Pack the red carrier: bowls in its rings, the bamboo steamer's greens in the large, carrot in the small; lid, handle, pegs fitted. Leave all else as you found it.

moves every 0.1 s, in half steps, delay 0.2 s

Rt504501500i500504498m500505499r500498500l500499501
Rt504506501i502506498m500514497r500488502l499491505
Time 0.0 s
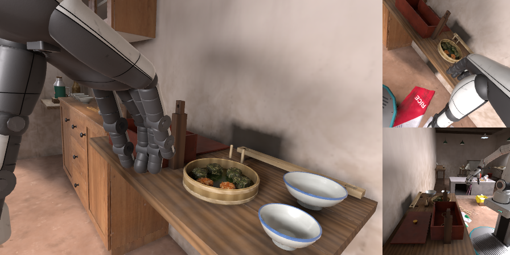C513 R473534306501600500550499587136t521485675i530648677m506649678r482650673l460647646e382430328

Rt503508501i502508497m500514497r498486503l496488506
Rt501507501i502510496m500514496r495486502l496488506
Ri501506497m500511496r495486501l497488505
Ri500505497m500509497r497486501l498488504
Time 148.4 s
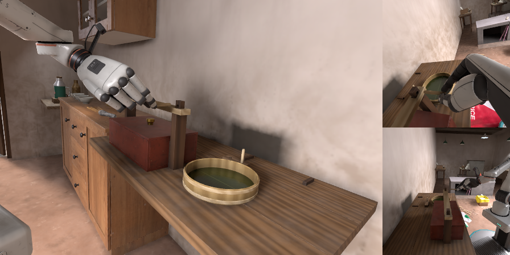C513 R473526410563564545558500419000t521553676i523578678m509564589r485561579l469560572e375459314

R502500499
hold
R503500503498500501500
R508502510
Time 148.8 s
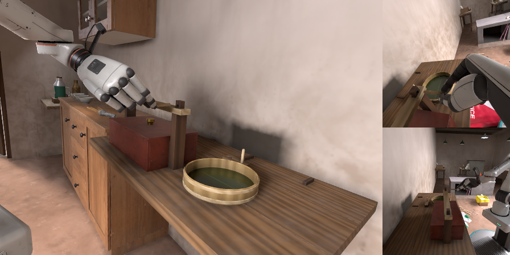C513 R473526410562564545558500419000t521553676i523578678m509564589r485561579l469560572e374459314

R514504514
R517504515
R516504513
R514506509
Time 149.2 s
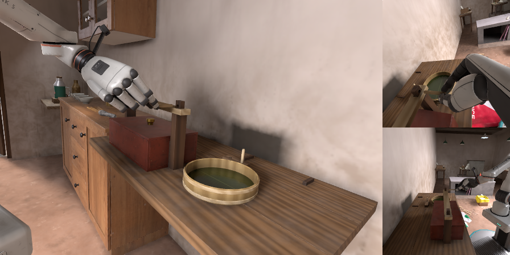C513 R475527412562565544558500419000t521553676i523578678m509564589r485561579l469560572e375458317

R512504508
R510502509
R509498505
hold
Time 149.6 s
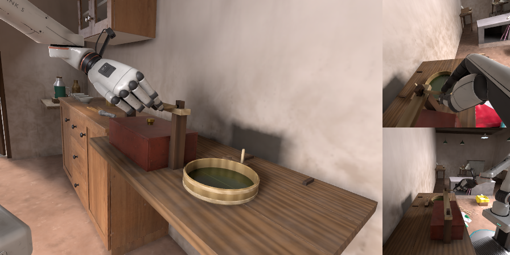C513 R478528414562565544558500419000t521553676i523578678m509564589r485561579l469560572e376457321

hold
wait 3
R500502500
hold
hold
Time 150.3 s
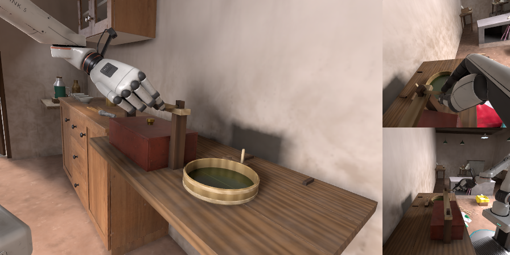C513 R479528415562564544558500419000t521553676i523578678m509564589r485561579l469560572e377457322

R502500499
hold
R500498500499500503500
R497494497495502509500
R496490495490504513500
R500492500494504511500
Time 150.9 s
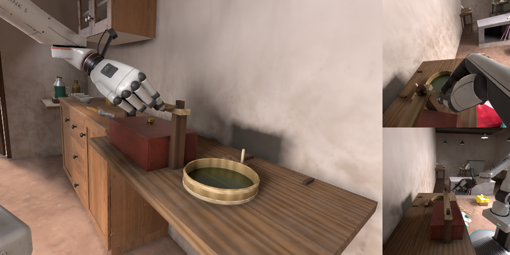C513 R479528415561566544558500419000t521553676i523578678m509564589r485561579l469560572e377457323

R506498504
hold
hold
hold
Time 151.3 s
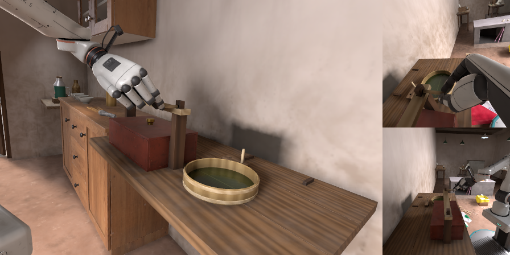C513 R479527414558571540556500417000t521553676i523578678m509564589r485561579l469560572e377457325

R497498499497498499500
R497498497496496500500
R500500500
R505500502
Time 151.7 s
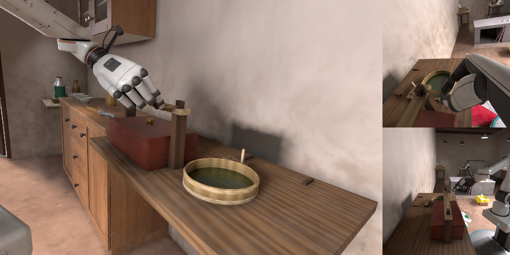C513 R479527414558571540557500418000t521553676i523578678m509564589r485561579l469560572e377457325

R505500502
hold
hold
R503500503501502502500
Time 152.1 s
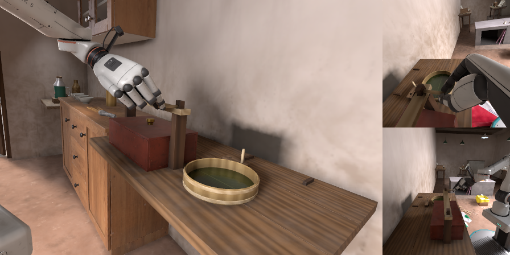C513 R479527415557572540558499418000t521553676i523578678m509564589r485561579l469560572e378457325

R507500506
R510500509
R514500509501500502500
R520500513
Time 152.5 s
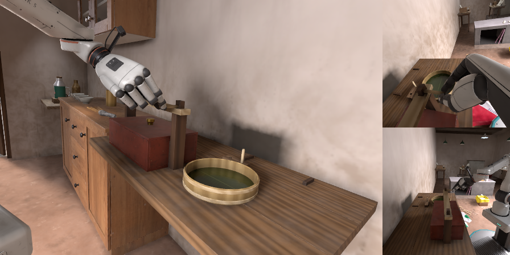C513 R480527416557572539557499418000t521553676i523578678m509564589r485561579l469560572e378456326

R525498518
R522498517
R519500516
R515500511
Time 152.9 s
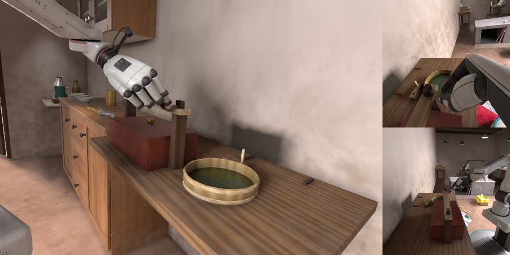C513 R485527419557572539557500418000t521553676i523578678m509564589r485561579l469560572e380456331

R512498508
hold
hold
hold
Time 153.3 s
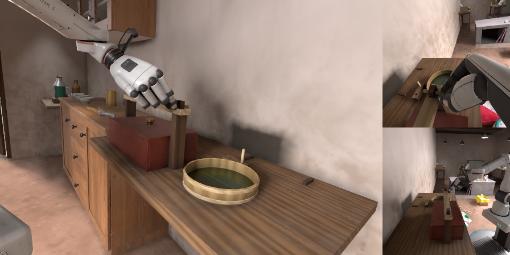C513 R488527422557572539557500418000t521553676i523578678m509564589r485561579l469560572e382455334

Rt502506498i501494498
Rt499500500i500499500
Rt500499500i500501500
Rt500499500i500502500
Rt501498500i500502500
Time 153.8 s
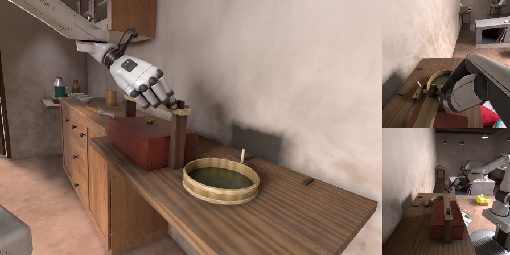C513 R488527422557572540557500418000t521552677i523579678m509564589r485561579l469560572e382455334

Rt500498500i499503500
Rt500492500i498509500m500497504r500498505l501498505
Rt500487500i498514500m500499505l500498504
Rt500486500i499515500m500499510r501496506l501497508
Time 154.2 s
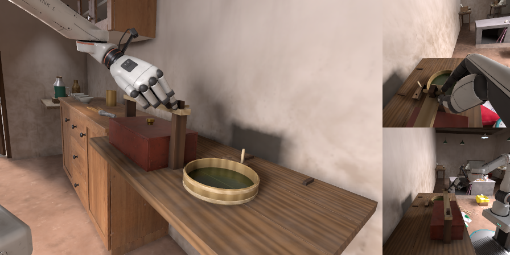C513 R488527422557572539557500418002t521549677i523581678m509564589r485561579l469560572e382455334

Rr500498507l501499505
Rt500494500m500500504r500499506l500500504
Rm500500503r500501505l501500502
Rt500497500m499500503r500500503l501500502
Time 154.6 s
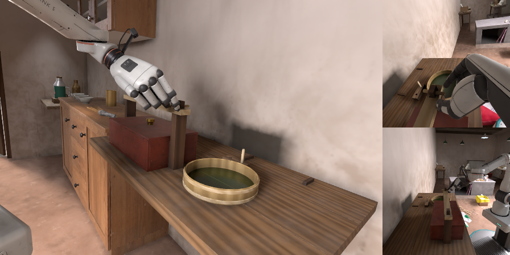C513 R488527422557572540557500418023t521535677i522598678m509562599r486557587l469556580e382455334

Rm499500503r500500503l501500502
R492496490498500501500t500499500m500500503l500500502
R478488472496498501500m500500503l500499502
R481482452489494504500t500502500
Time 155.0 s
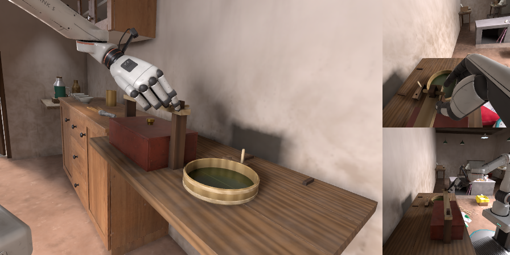C513 R488527422557572540557500418027t521532677i522599678m509562602r486557593l470556583e382455334

R501486437480488508500
R524494436472484511500l501500500
R539500441470484512500
R549506455470486512500
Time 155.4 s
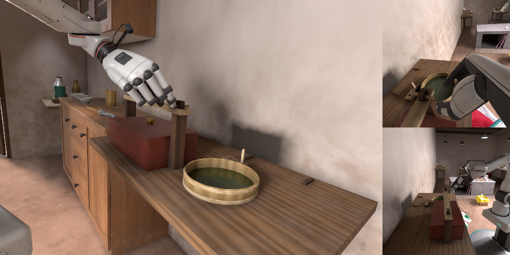C513 R485525410551579535563494422026t521533677i522599678m509562605r486557594l469555585e375457325

R553510466470486512500
R556514478470484512500
R560514489472484511500
R559516498471486509500
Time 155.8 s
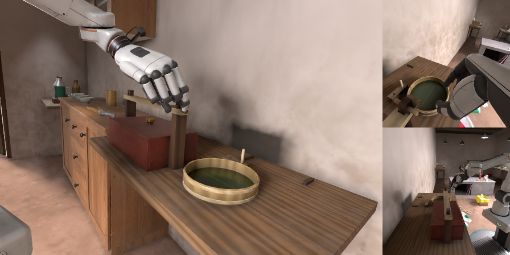C513 R494527401540589523572486432026t521533677i522599678m509562605r486557594l470556584e375456329

R559518507471484509500
R556520512471484509500
R554522517471484509500
R555522523471484509500
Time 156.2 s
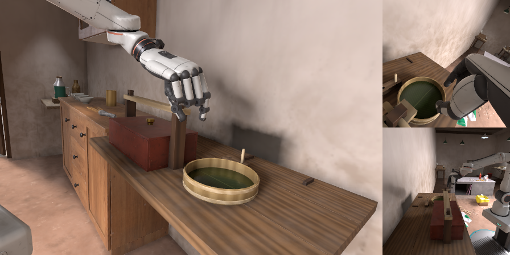C513 R506531399529595508581480446026t521533677i522599678m509562605r486557594l470556584e384455339

R552522527471484509500
R551522529471484509500
R547522531472484511500
R546522533472484511500
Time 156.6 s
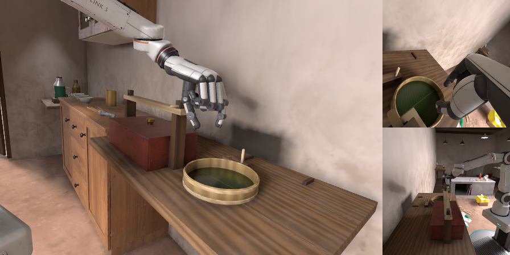C513 R517536403520597489589477461026t521533677i522599678m509562605r486557594l470556584e397456351

R545524536471482509500
R543524537473482509500
R543524539474484510500
R544524540474484510500
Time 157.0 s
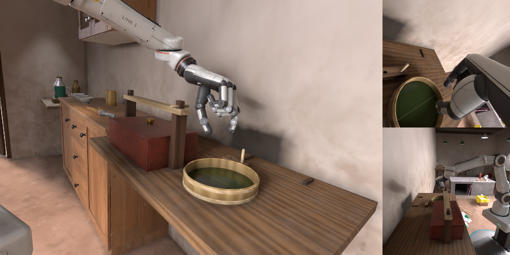C513 R527541409513594470595480478026t521533677i522599678m509562605r486557594l470556584e411462363

R542526541473482509500
R543526543473482509500
R544526545474484510500
R545528549472484511500
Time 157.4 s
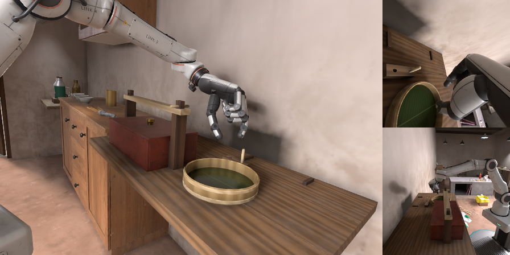C513 R538547418510586450599486496026t521533677i522599678m509562605r486557594l470556584e426475379

R547532552471482509500
R544532549475484508500
R535524540481488506500
R523514525488492503500
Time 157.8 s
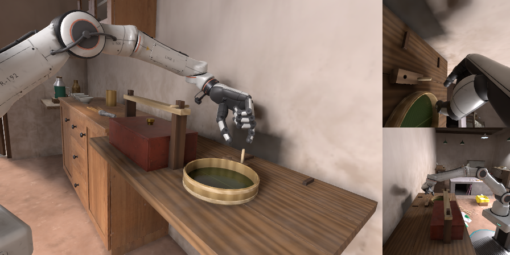C513 R547552427509576435600495508026t521533677i522599678m509562605r486557594l470556584e435490390

R509506512
hold
R499496498502498499500
hold
